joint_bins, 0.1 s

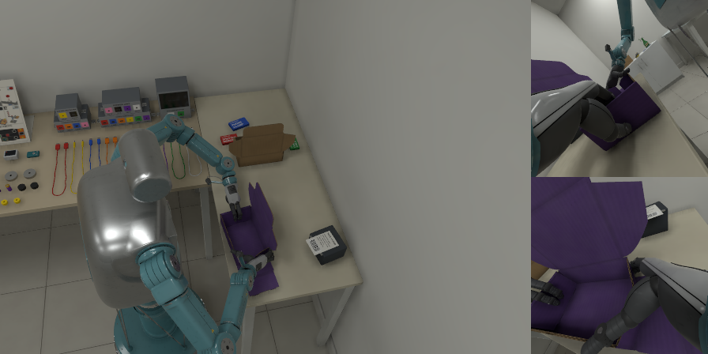R joints 30 51 -63 113 23 -25 107, 423 -80 841, -1 86 -51, 96 -13 -25, 96, tips 25 -34 109, 21 125 110, 5 126 112. L joints 67 47 -98 86 -25 40 73, 423 105 833, -1 -48 -88, 1 88 -48, 19, tips 15 -31 124, 22 -64 125, 4 -65 125. Torso joints 315. Base. Camera 60 -867 2387, 28 56 -78, 92 -38 6

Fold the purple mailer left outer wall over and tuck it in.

128 128 128 128 128 128 128 255 128 128 127 128 128 128 128 128 128 141 126 114 134 116 119 145 10 128 128 128 128 128 128 128 128 128 128 128 128 128
